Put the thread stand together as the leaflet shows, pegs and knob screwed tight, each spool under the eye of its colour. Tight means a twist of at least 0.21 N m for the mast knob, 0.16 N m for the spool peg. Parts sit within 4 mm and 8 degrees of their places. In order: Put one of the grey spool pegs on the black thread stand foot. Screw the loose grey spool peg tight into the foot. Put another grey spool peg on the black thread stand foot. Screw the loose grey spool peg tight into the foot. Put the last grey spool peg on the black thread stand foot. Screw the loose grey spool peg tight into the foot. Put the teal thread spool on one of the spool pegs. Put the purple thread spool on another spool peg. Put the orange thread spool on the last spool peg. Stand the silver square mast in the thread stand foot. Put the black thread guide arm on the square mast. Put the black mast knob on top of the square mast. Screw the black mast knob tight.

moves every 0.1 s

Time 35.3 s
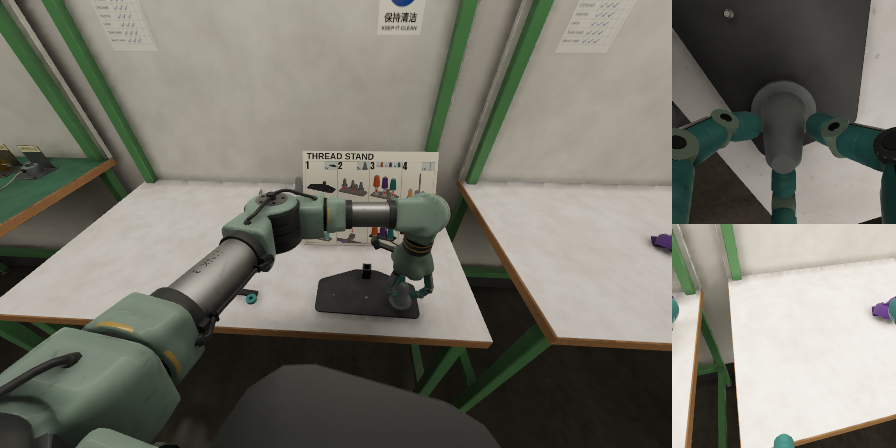C541 R640561299527534590578547459142t500418647i571541647m429541647e633539176 L541634336500600500492500600035t500526647i522487647m478487646e471573328 E515540

L498498499500424500500
L498499499500424500500
L499499499500424500500
L499499500500424500500
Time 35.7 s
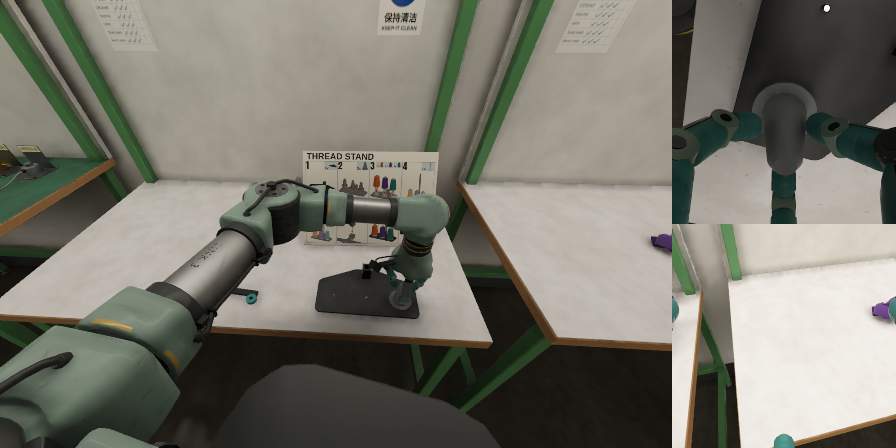C541 R640561299527534590578547459142t500418647i571541647m429541647e633539176 L541634336500600500423500563035t500526647i522487647m478487646e471568329 E515540

L499498500500424500500
L499498500500424499500
L499498499500424499500
L499499499500425499500
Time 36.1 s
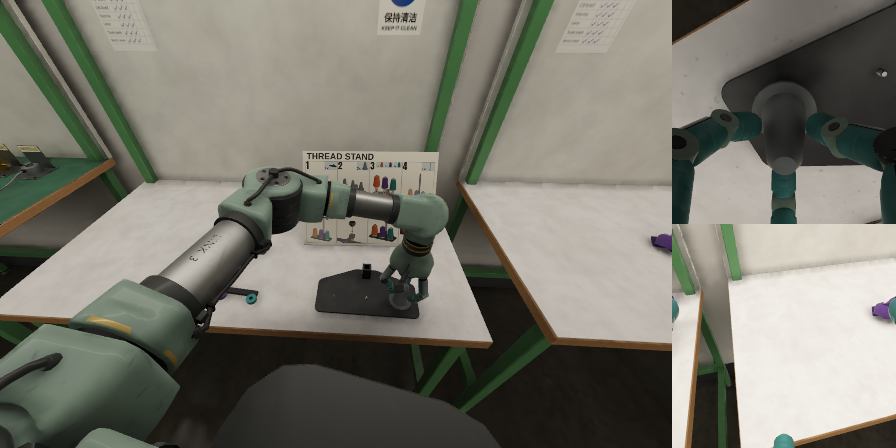C541 R640561299527534590578547459142t500418647i571541647m429541647e633539176 L541634336500600500401500488035t500526647i522487647m478487646e471562329 E515540

L499498499500425500500
L499499499499424500500
L499498499500424500500
L498499500500424500500
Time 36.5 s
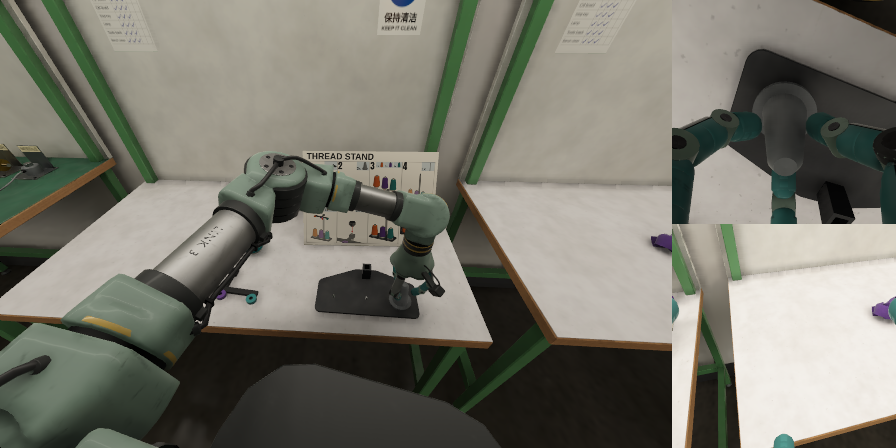C541 R640561299527534590578547459142t500418647i571541647m429541647e633539176 L541634336500600500440500420035t500526647i522487647m478487646e473555329 E515540

L498498499500424500500
L498498499500424499500
L499498499500428499500
L499499499500447500500
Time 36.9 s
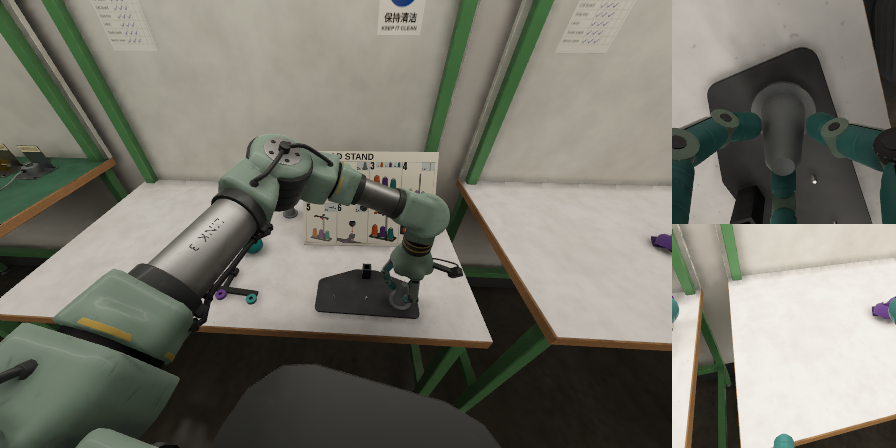C541 R640561299527534590578547459142t500418647i571541647m429541647e633539176 L541634336500600500514500401035t500526647i522487647m478487646e475548327 E515540

L499499500500469500500
hold
hold
hold
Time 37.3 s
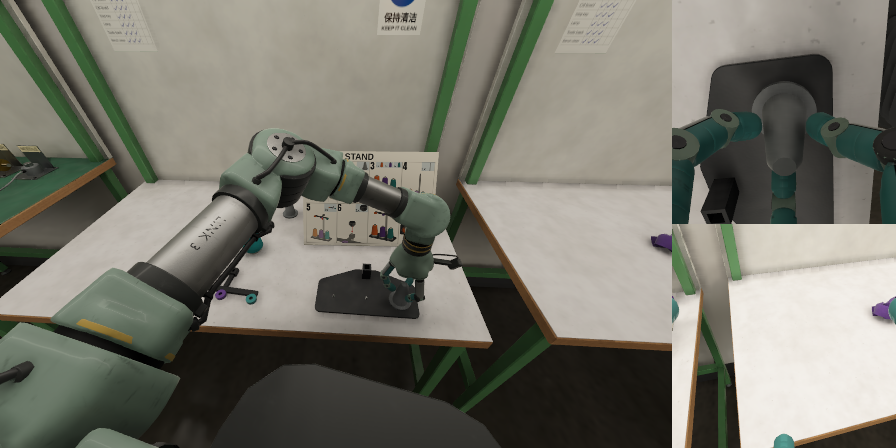C541 R640561299527534590578547459142t500418647i571541647m429541647e633539176 L541634336500600500532500405035t500526647i522487647m478487646e476546327 E515540

hold
Lt500496500i496502500m503502500
Lt500495500i495503500
Lt500495500i495503500m504502500
Lt500495500i495503500m504502500
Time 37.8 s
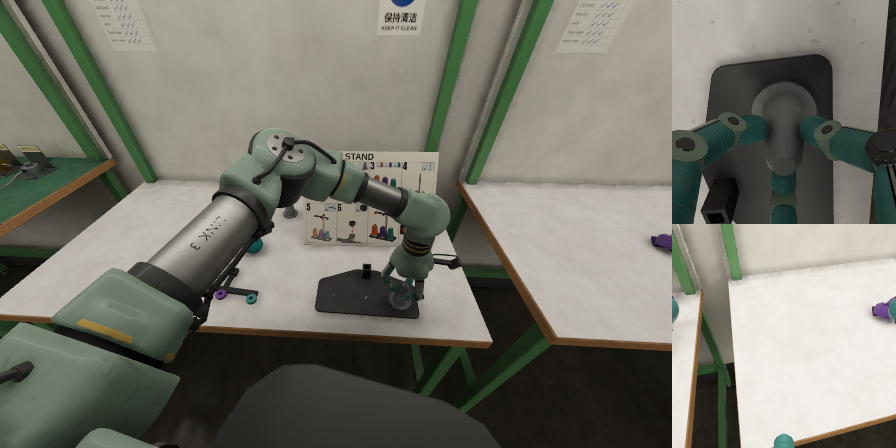C541 R640561299527534590578547459142t500418647i571541647m429541647e633539176 L541634336500600500532500405026t500521647i518490647m481489646e476546327 E515540

Lt500495500i495503500m504502500
Lt500499500i498501499m500501500
Lt500494497i491505495m507504496
Lt500488494i484509491m514508492
L499499499500503500500t500484492i480512488m519511489
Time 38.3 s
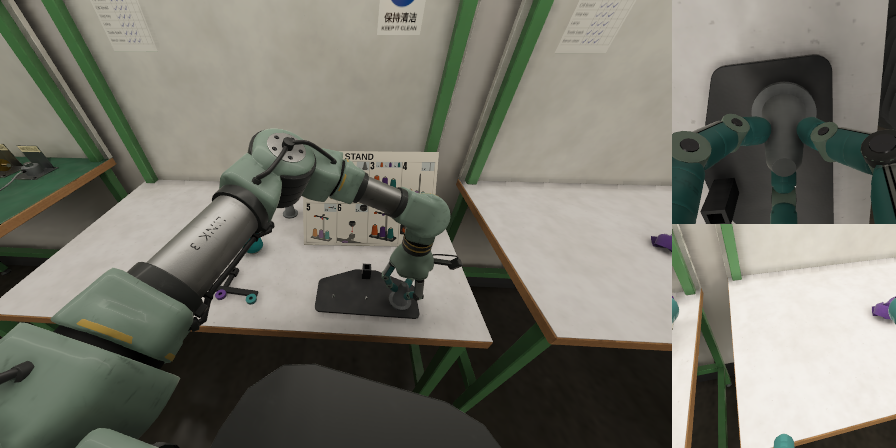C541 R640561299527534590578547459142t500418647i571541647m429541647e633539176 L541634336500600500532500405022t500518646i516491647m483490646e476546327 E515540

L499499499500521500500m518510490
L498499499500543500500t500486493
L498500499500561500500t500488494i484510491m515508492
L498500499500569500500t500490496i487508493m512506494
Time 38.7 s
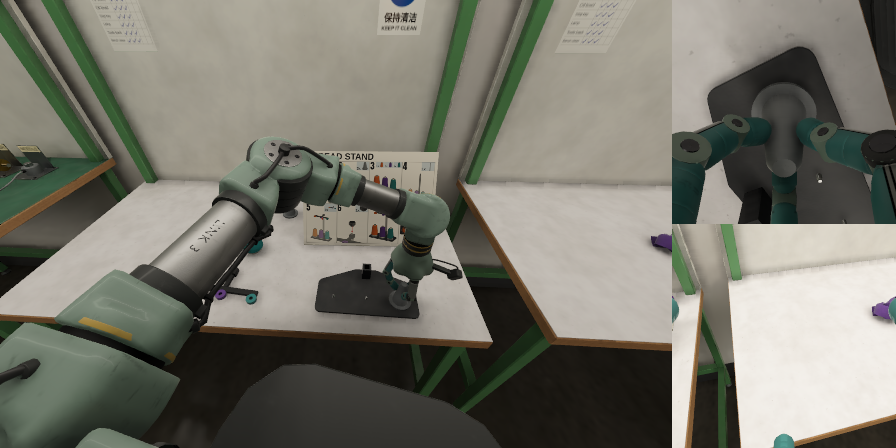C541 R640561299527534590578547459142t500418647i571541647m429541647e633539176 L541634336500600500490500401021t500518646i516491647m483490646e475549328 E515540

L498500499500572500500
L499501500500573500500
L499501500500574500500t500489495i485510492m515507493
L499501500500574500500t500487494i484511491m517508492
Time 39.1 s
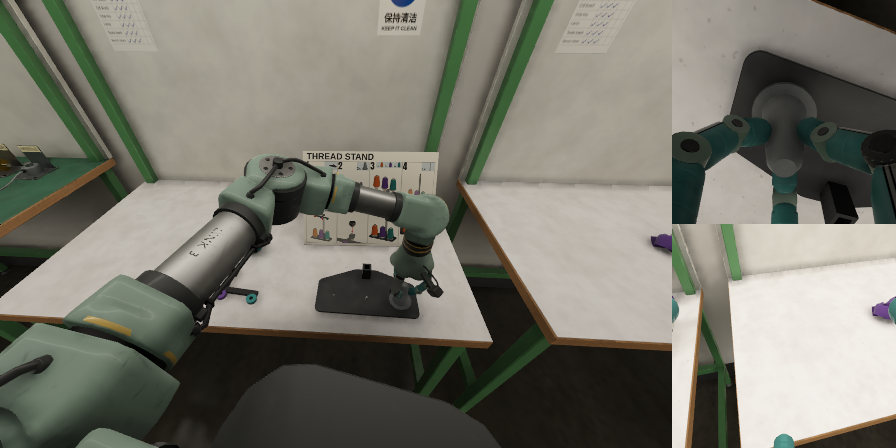C541 R640561299527534590578547459142t500418647i571541647m429541647e633539176 L541634336500600500423500436021t500518646i515491646m483491646e473556329 E515540

L499501500500574500500t500485493i482512489m519509490
L499501500500574500500
L499501500500574500500
L499501500500574500500
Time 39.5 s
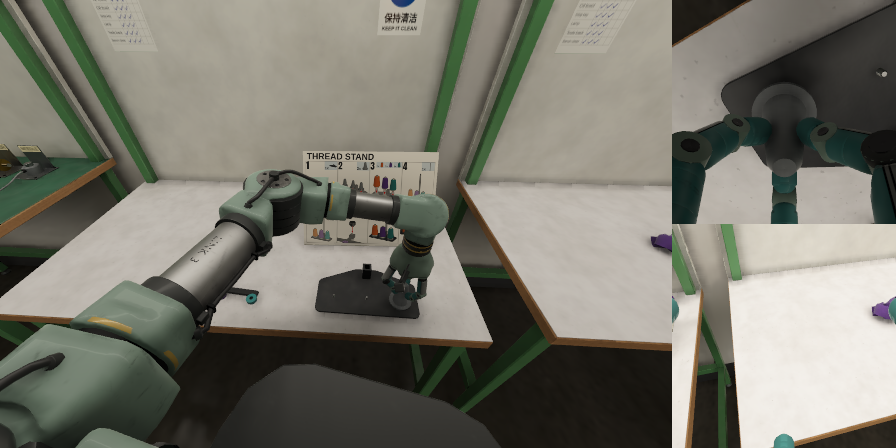C541 R640561305527534590578547458142t500418647i571541647m429541647e633538182 L541633343500600500400500509021t500518646i516491646m483491646e472562335 E515540

L499501500500574499500
L499501499500574499500
L499501499500574500500
L499501499501574500500
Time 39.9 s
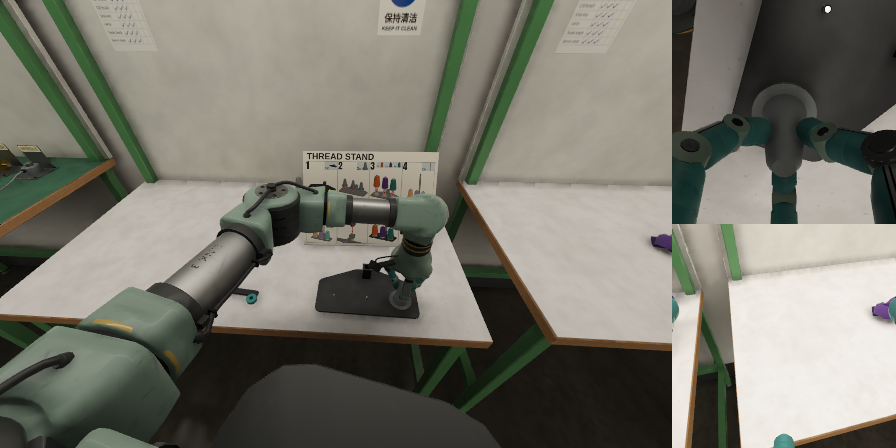C541 R640561305527534590578547458142t500418647i571541647m429541647e633538182 L541634343500600500436500577021t500518646i516491646m483491646e471568335 E515540

L500501499501574500500
L500501499500575500500
L500501499500575500500
L500501499500574500500
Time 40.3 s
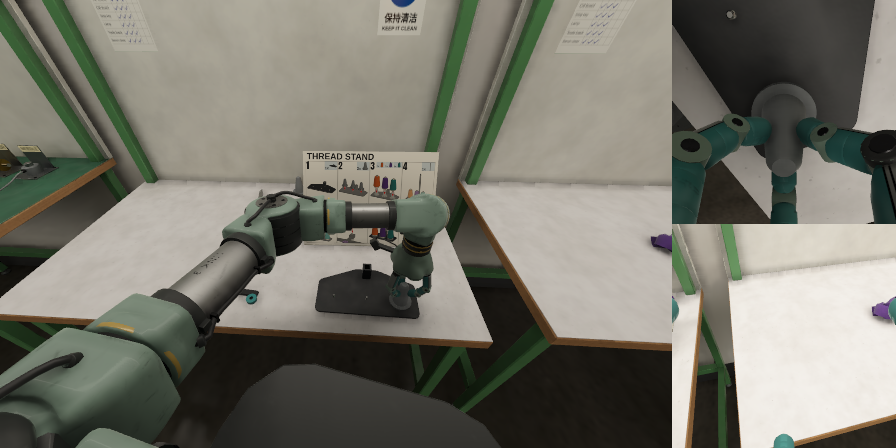C541 R640561305527534590578547458142t500418647i571541647m429541647e633538182 L541634343500600500510500600021t500518646i516491646m484490646e471573334 E515540

L500501499500574500500
L500501499500574500500
L499501499500574500500
L499501498500574500500
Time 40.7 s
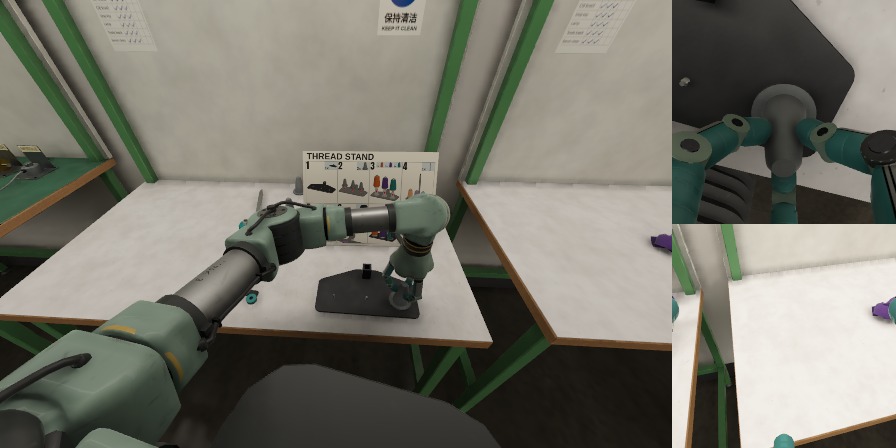C541 R640561305527534590578547458142t500418647i571541647m429541647e633538182 L541634343500600500577500564021t500518646i516491646m483490646e471578333 E515540

L499501498500574500500
L499501498500571500500
L499501499500553500500
hold
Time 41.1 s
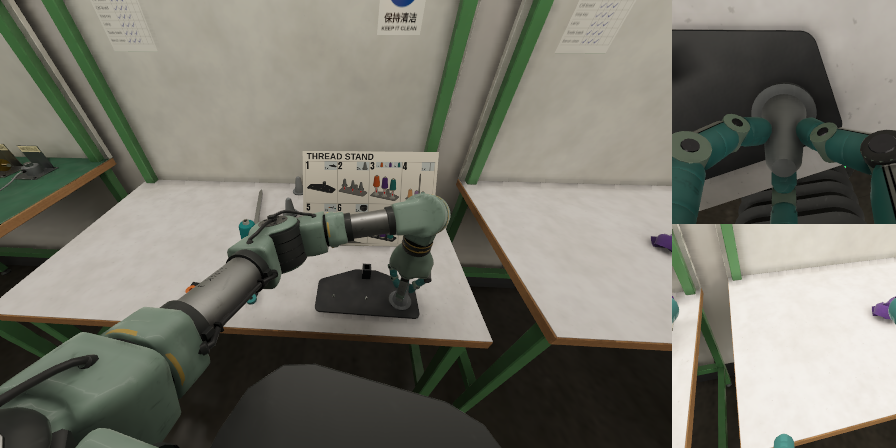C541 R640561299527534590578547459142t500418647i571541647m429541647e633539176 L541634336500600500600500500021t500518646i516491646m483490646e471584325 E515540

hold
Lm518508491
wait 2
L499500499t500489495i486509493m514506494
L499499499500499500500t500496498i495503498m505502498
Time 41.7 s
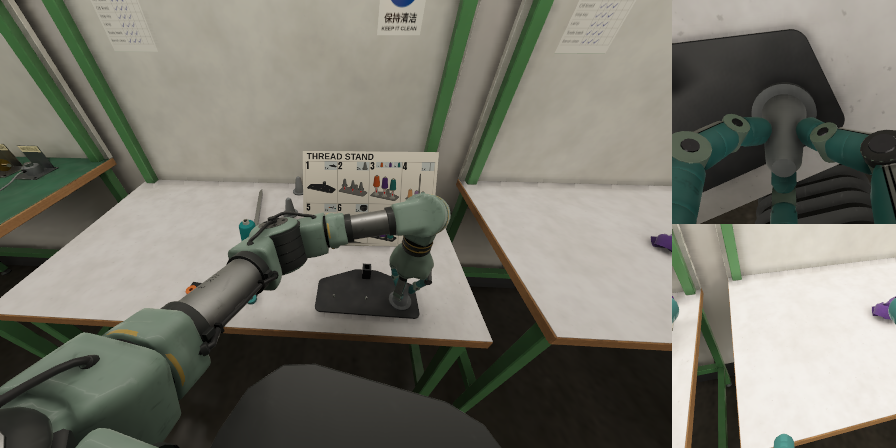C541 R640561299527534590578547459142t500418647i571541647m429541647e633539176 L541634337500600500600500493021t500518646i516491647m483490646e472584325 E515540

L499499499500497500500t500501500i501500500m499500500
L499498499500492500500t500502500i502499500m498499500
L499498498500482500500t500503500i503499500m498498500
L499498499500470499500t500504500i503498500m497498500
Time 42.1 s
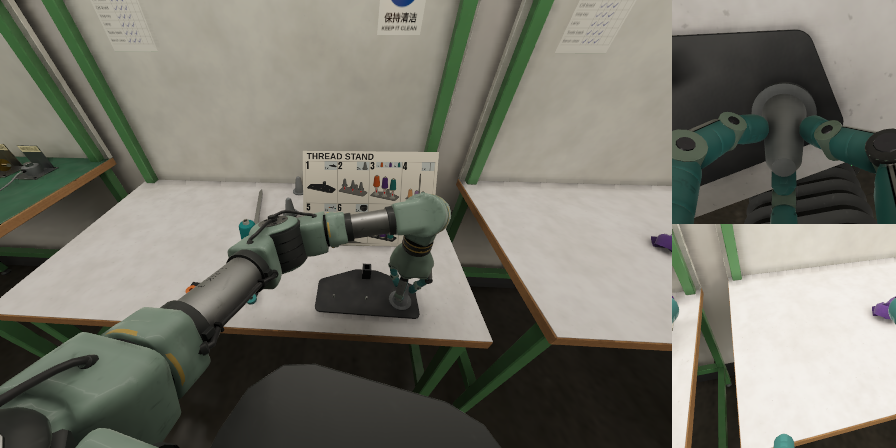C541 R640561299527534590578547459142t500418647i571541647m429541647e633539176 L541634336500600500600500503027t500521646i519490647m481489646e472584325 E515540

L499498499500453499500t500505500i505497500m496498500
L499499499500440499500i503498500m498499500e500490503
L499498499500430500500
L499498499500427500500m499500501
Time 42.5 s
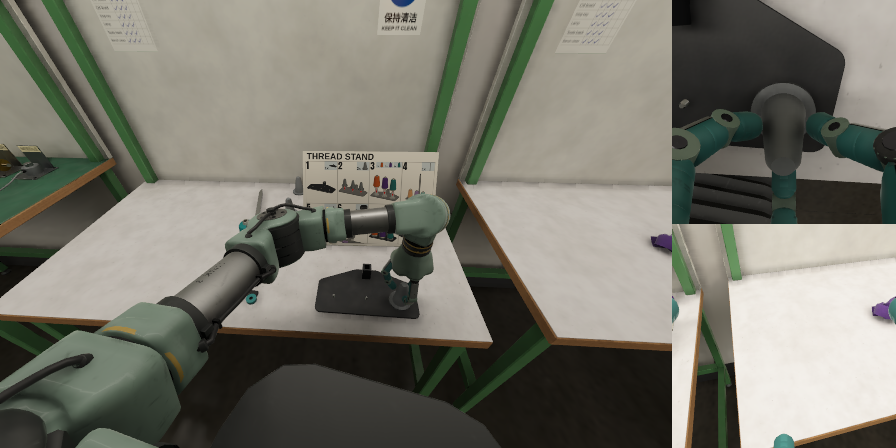C541 R640561299527534590578547459142t500418647i571541647m429541647e633539176 L541634336500600500580500560035t500526647i522488647m478487646e471580326 E515540

L499498499500425500500
L499498499500424500500
L499499499499424499500
L499499499500424499500
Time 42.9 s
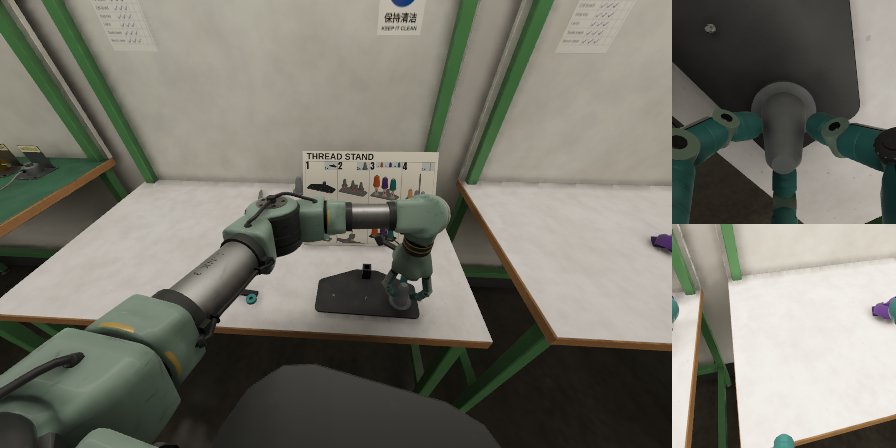C541 R640561299527534590578547459142t500418647i571541647m429541647e633539176 L541634336500600500512500599035t500526647i522487647m477487647e471575328 E515540

L498499500500424499500
L498498499500424500500
L498498500499424500500
L499498499499424500500
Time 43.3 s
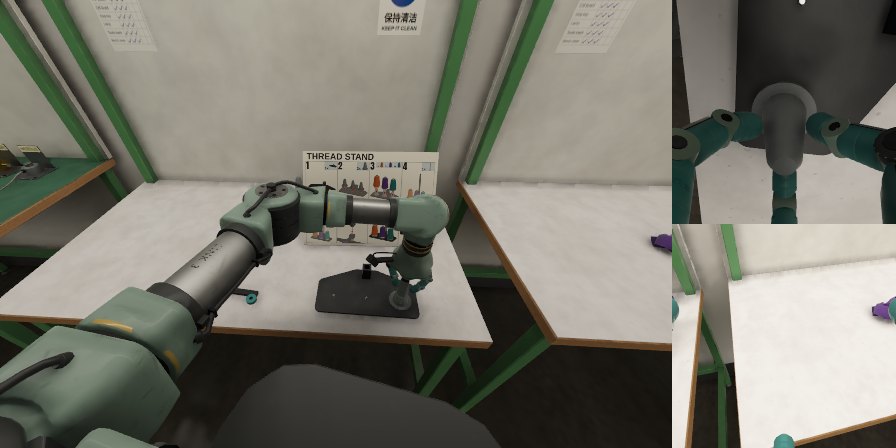C541 R640561299527534590578547459142t500418647i571541647m429541647e633539176 L541634336500600500437500577035t500526647i522487647m477487647e470569329 E515540

L499499499500424500500
L499499499500424500500
L499499499500424500500
L499498499500424500500
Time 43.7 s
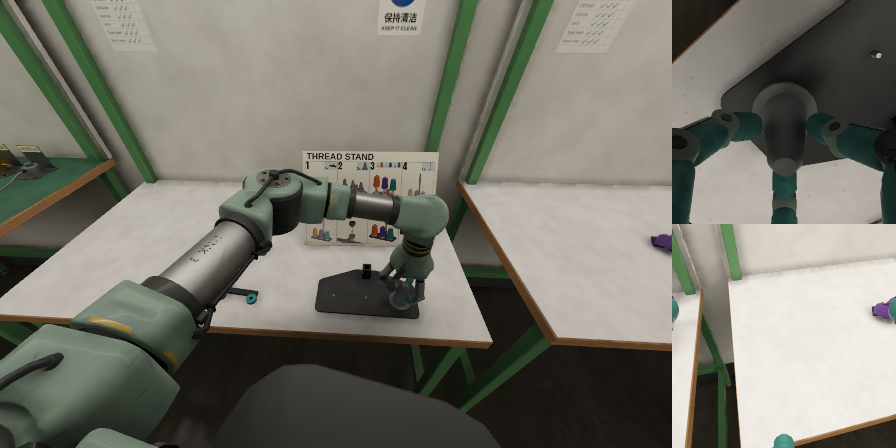C541 R640561299527534590578547459142t500418647i571541647m429541647e633539176 L541634336500600500400500508035t500526647i522487647m477487647e471562329 E515540

L499498499500424500500
L499498500500424500500
L498498500500424499500
L498499500500424499500
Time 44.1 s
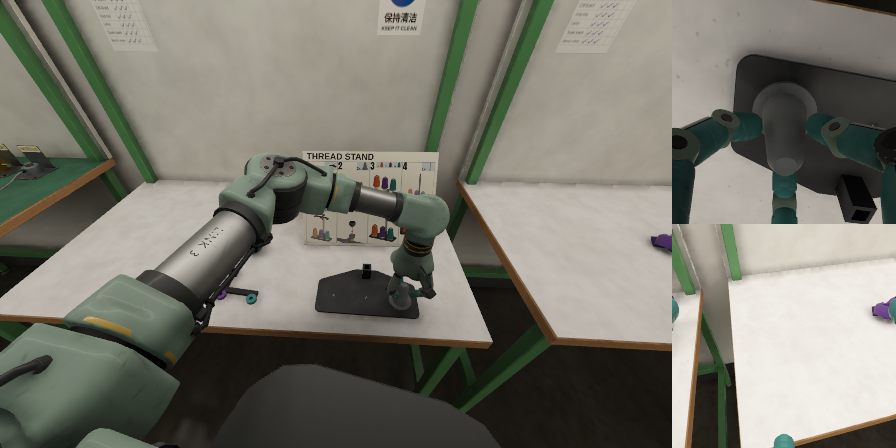C541 R640561299527534590578547459142t500418647i571541647m429541647e633539176 L541634336500600500426500433035t500526647i522487647m477487647e473556329 E515540

L498499499500424499500
L499499499500424500500
L499499499500424500500
L499498499500428500500
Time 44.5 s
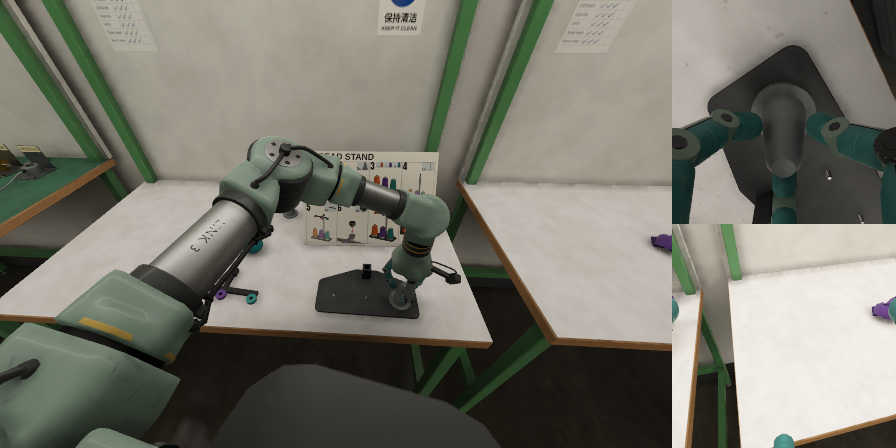C541 R640561299527534590578547459142t500418647i571541647m429541647e633539176 L541634336500600500497500400035t500526647i522487647m477487647e475549328 E515540

L499498500500446500500
hold
hold
hold
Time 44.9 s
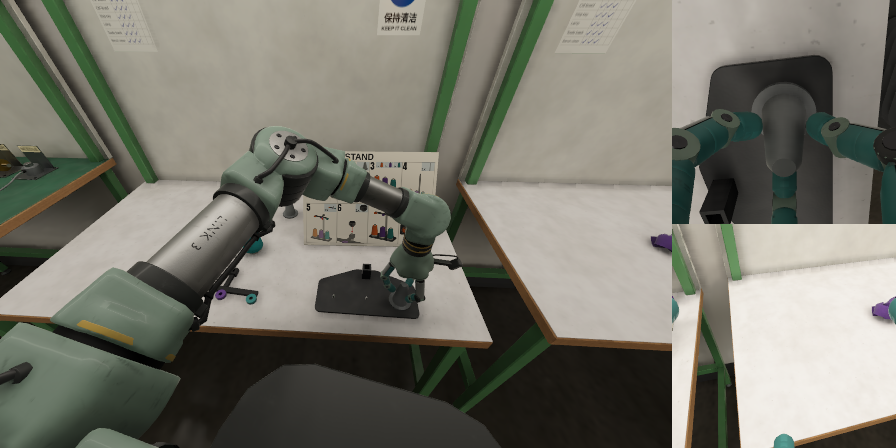C541 R640561299527534590578547459142t500418647i571541647m429541647e633539176 L541634336500600500533500406035t500526647i522487647m477487647e477545327 E515540

hold
hold
Lt500496500i496502500m505502500
Lt500495500i495503500m505503500
Lt500495500i495503500m505503500
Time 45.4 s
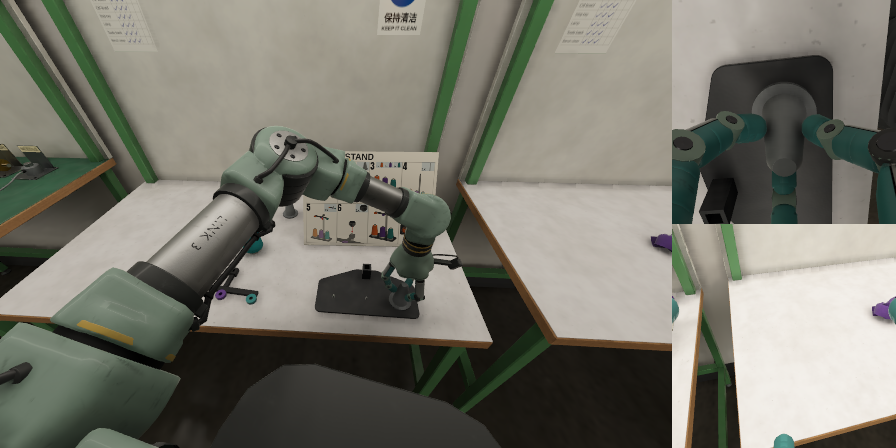C541 R640561299527534590578547459142t500418647i571541647m429541647e633539176 L541634336500600500533500406027t500522647i519489647m481489647e477545326 E515540

Lt500495500i495503499m505503499
Lt500495500i495503499m501501499
Lt500498499i496502498m505502498
L498499499t500493496i489506494m512507494
Lt500490495i485508492m516509492
L498499499500503500500i486508493
L499499499500521500500m514508493
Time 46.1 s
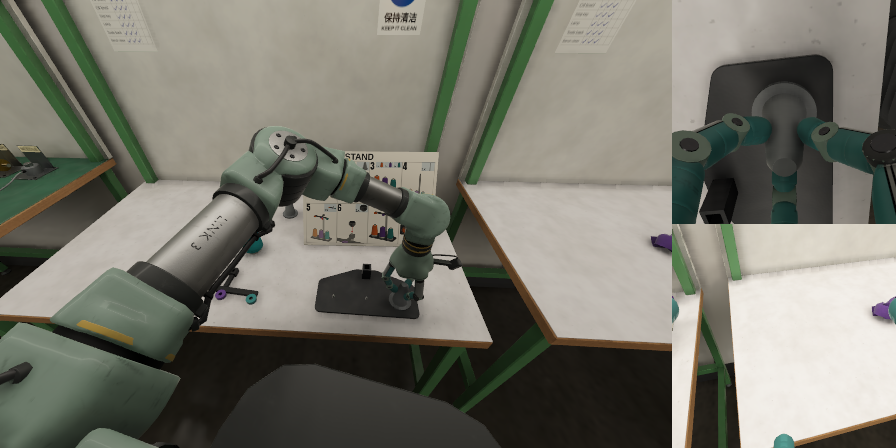C541 R640561299527534590578547459142t500418647i571541647m429541647e633539176 L541634336500600500532500405022t500519646i516491646m483491646e477545326 E515540

L499499499500543500500i486507493
L499500499500561500500m514507493
L499500499500570499500
L498501499500572499500
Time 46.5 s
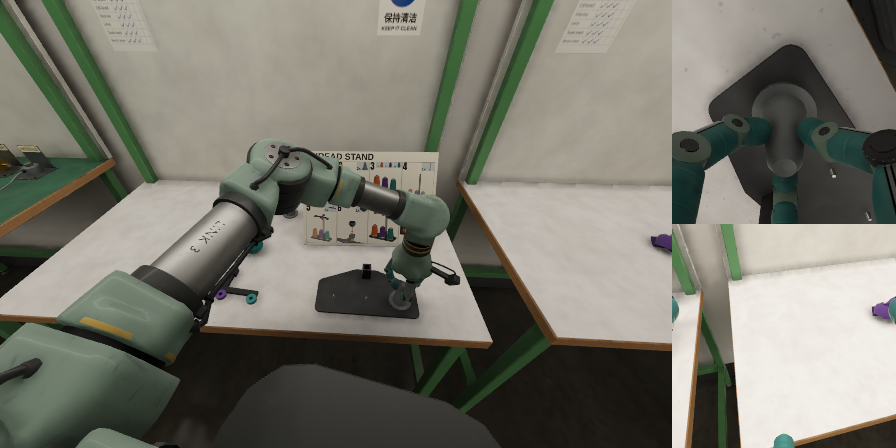C541 R640561299527534590578547459142t500418647i571541647m429541647e633539176 L541634336500600500472500404022t500519646i516491646m483491646e475550328 E515540

L498501499500573500500t500490495i486508492m516507492
L499501499500574500500t500488494i484509491m517508491
L499501499500574500500t500487494i482510490m519509490
L499501499500574500500t500486493i482511489m520510489
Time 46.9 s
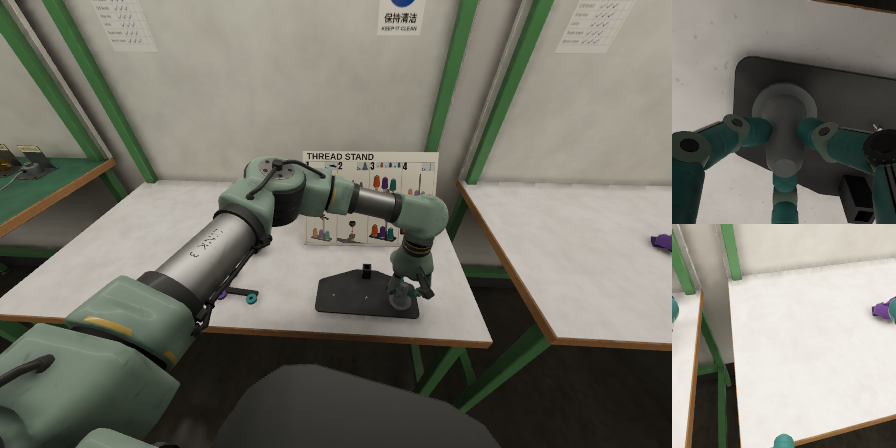C541 R640561299527534590578547459142t500418647i571541647m429541647e633539176 L541635336500600500413500451021t500519646i516491646m483491646e473557329 E515540

L499501500500574500500
L499501500501574500500
L499501500500574500500
L499501499500574500500
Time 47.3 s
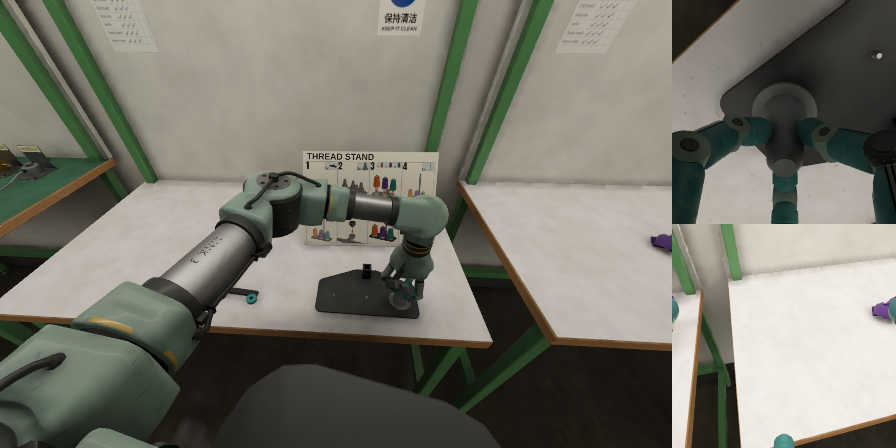C541 R640561305527534590578547458142t500418647i571541647m429541647e633538182 L541634343500600500404500528021t500519646i516491646m483491646e471563336 E515540

L499501499500574500500
L499501500500574500500
L499501499500574500500
L499501499501574500500
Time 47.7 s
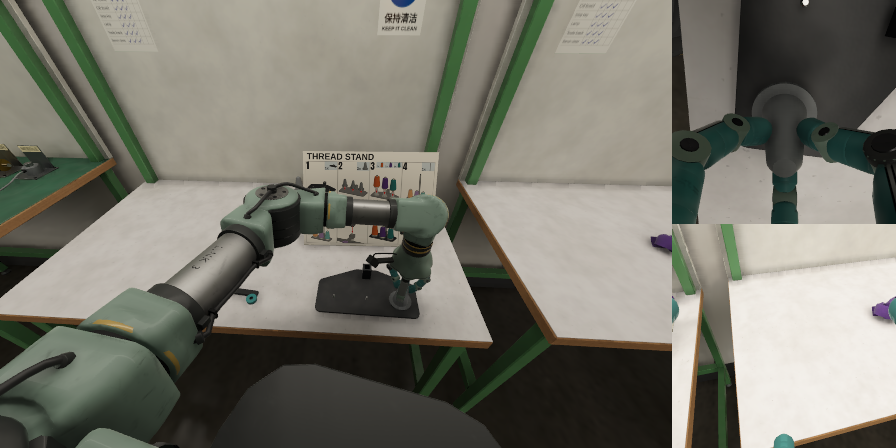C541 R640561305527534590578547458142t500418647i571541647m429541647e633538182 L541634343500600500451500587021t500518646i516491646m483491646e471569335 E515540

L499501499501574500500
L500501499500574500500
L500501499500574500500
L500501499500574500500
